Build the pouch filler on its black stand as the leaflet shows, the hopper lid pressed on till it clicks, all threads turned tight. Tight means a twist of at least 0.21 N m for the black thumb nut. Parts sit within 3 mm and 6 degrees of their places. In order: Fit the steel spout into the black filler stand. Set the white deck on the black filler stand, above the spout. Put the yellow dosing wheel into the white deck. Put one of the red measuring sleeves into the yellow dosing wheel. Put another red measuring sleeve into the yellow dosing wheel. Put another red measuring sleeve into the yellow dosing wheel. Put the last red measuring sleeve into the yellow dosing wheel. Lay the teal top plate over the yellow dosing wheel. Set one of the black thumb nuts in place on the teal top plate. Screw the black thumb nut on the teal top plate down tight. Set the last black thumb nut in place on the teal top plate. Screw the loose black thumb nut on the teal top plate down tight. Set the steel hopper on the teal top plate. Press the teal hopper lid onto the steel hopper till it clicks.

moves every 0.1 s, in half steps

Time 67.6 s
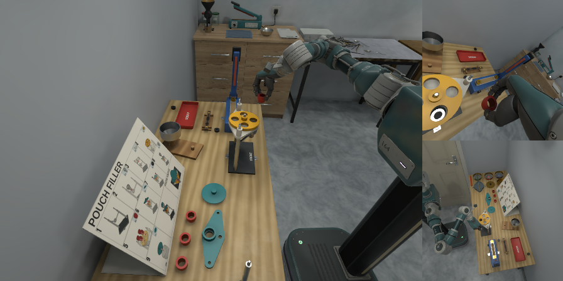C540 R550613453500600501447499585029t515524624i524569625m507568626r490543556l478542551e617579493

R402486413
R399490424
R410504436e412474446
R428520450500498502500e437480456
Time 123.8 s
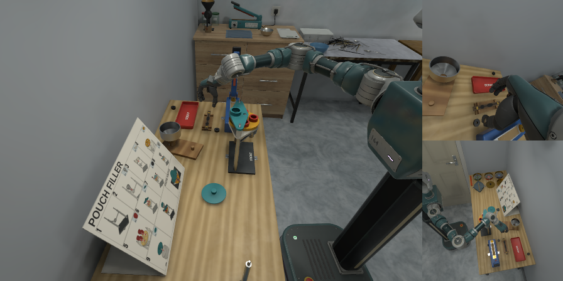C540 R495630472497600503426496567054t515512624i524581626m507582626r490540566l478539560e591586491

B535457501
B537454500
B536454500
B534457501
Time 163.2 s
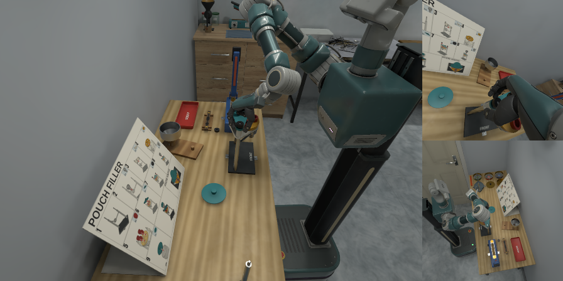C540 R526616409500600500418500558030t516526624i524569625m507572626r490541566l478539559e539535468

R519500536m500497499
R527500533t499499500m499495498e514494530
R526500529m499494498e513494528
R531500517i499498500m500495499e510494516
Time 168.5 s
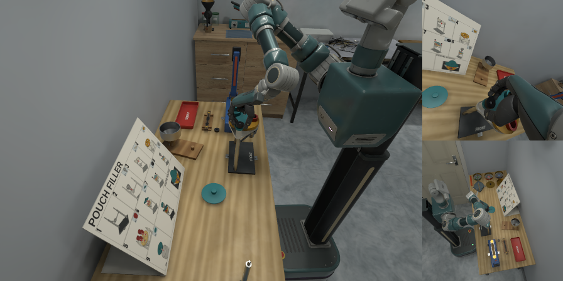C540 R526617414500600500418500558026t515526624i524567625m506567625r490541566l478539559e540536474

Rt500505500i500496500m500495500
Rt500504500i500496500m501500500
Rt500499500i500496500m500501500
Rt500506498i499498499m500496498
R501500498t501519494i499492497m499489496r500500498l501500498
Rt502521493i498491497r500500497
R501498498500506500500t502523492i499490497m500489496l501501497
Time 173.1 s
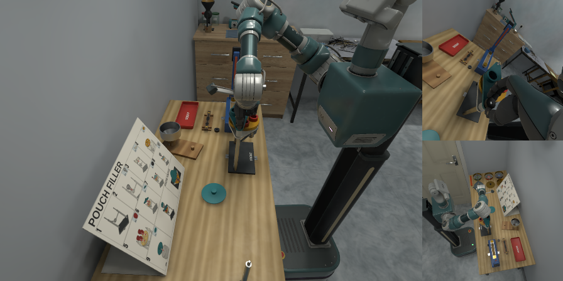C540 R526617414500600500521500598022t514528624i525565625m507566625r490543556l478542551e536537459

Rt501499500i500502500m500503500
Rt501493500i500507500m500507500r500499502l500499502
R501498498t501490500i499510500m500507500r500499504
Rt500493500i499506500m500504500r500497505l501498505
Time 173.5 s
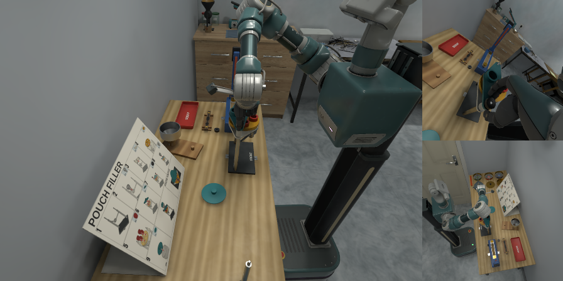C540 R526617414500600500521500598038t515520624i524573625m507573625r490541559l478541553e536537459

Rt500498500r500499506l500499503
hold
Rr500501503l501499503
Rr500500502
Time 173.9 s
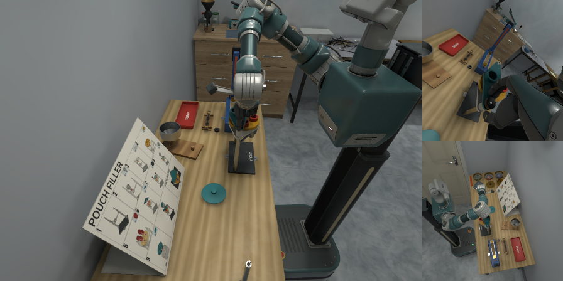C540 R526617414500600500521500598038t515520624i524574625m507574625r490541564l479539557e536537459

Rr500500502l501499503
R501494498
R501482498
R500460500
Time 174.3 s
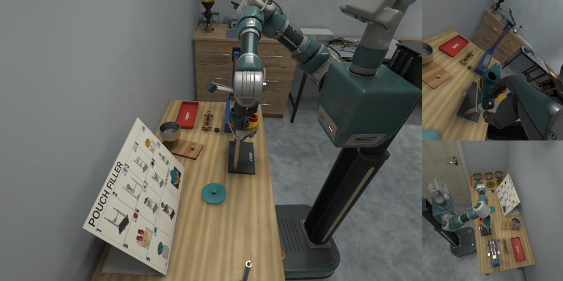C540 R526614414500600500521500598038t515520624i524573625m507574625r490541566l479539559e536536460

R498432507e533458510
R481430523500498498500e545446514
R453468551499494494500e532468527
R428512576500490492500e503508547
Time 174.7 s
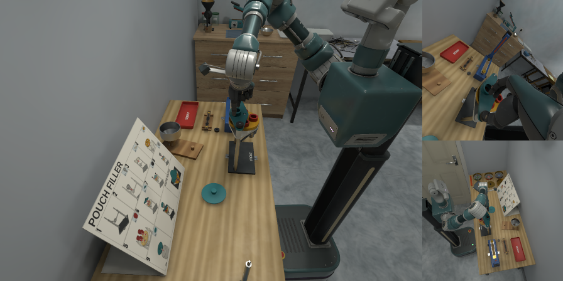C540 R519605421503600499519500598038t515520624i524573625m507574625r490541566l479539559e543528464

R419540588500490492500e487536555
R423552589500490492500e483546554
R432556591500490492500e484548553
R445558594500490492500e488548559
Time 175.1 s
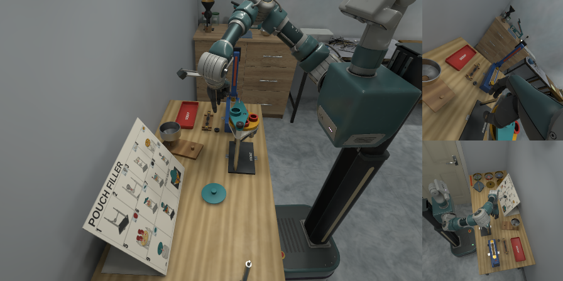C540 R505614438509600499512500599038t515520624i524573625m507574625r490541566l479539559e541536475

R464562602500490492500e495554569
R483566607500490492500
R508568607501488489500
R525568601501488489500
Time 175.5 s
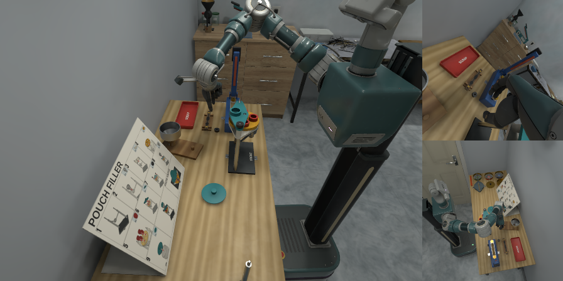C540 R502629462518598499503500600038t515520624i524573625m507574625r490541566l479539559e542546490

R534574595502490491500e525552574
R535584584500492492500e525566574
R531600568500492494500e515582562
R522608548501494496500e505590544
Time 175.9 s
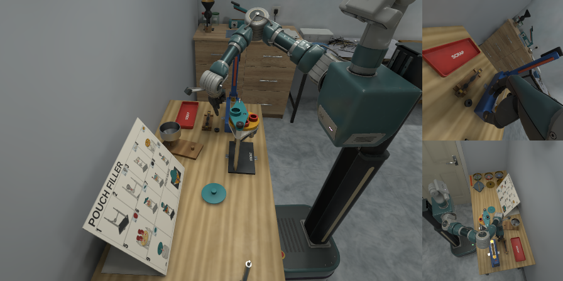C540 R508648479523597500497500600038t515520624i524573625m507574625r490541566l479539559e546559505

R513606526e493582522
R507590511e490572509
R504562501e493550504
R502536500500500500500e493526498
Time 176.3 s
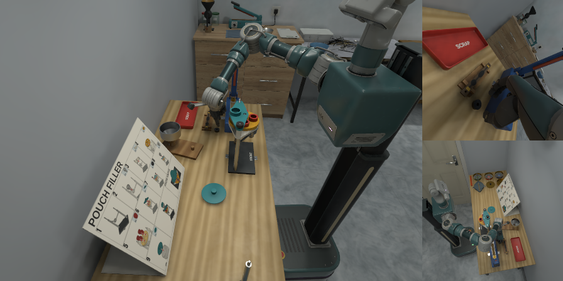C540 R509665481524597501497500600038t515520624i524573625m507574625r490541566l479539559e545574508

R501514498
hold
hold
R502498500
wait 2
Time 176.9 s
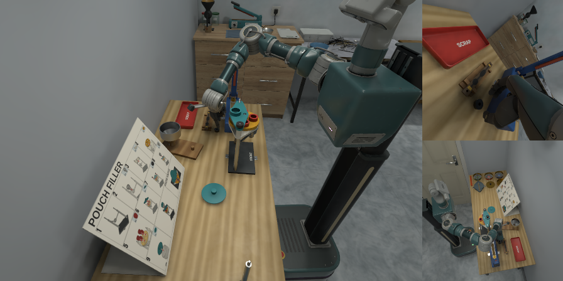C540 R509666481524597501497500600038t515520624i524573625m507574625r490541566l479539559e544574507

R501506496
R499518494
R499532494e490524492
R499540494e493540498
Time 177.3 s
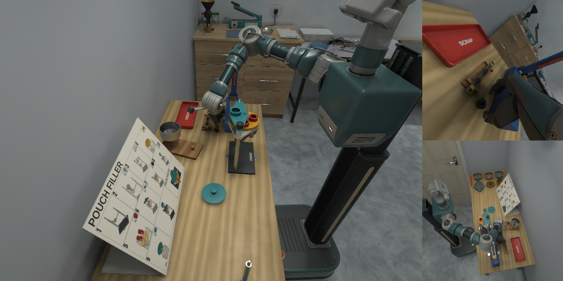C540 R509669481524597501497500600038t515520624i524573625m507574625r490541566l479539559e543577506

R501538496e496538499
R501530498e495524495
R501516498
R501504498
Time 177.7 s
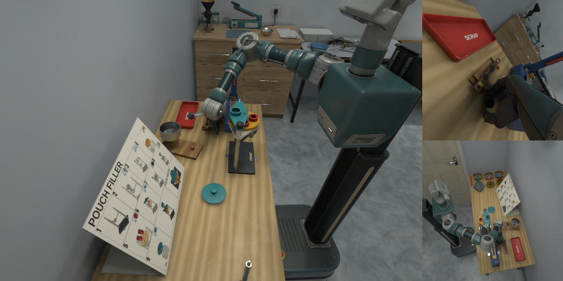C540 R508676480524597501497500600038t515520624i524573625m507574625r490541566l479539559e542582505

hold
hold
Rt500504500i500496500m500495500
Rt500505500
Ri500496500m500495500
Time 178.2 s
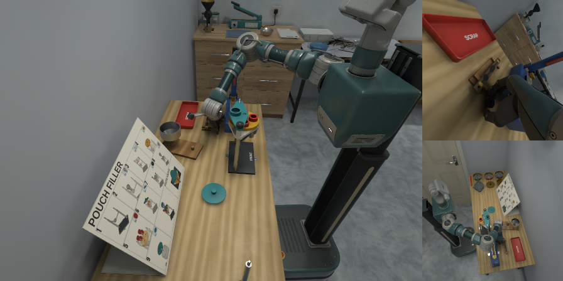C540 R508676480524597501497500600031t516524624i524570625m506569625r490541566l479539559e542582505

Rt500504500i500496500m500495500
Rt499504500i500496500m500495500
Ri500496500m500495500
Rt500504500i500496500m500495500
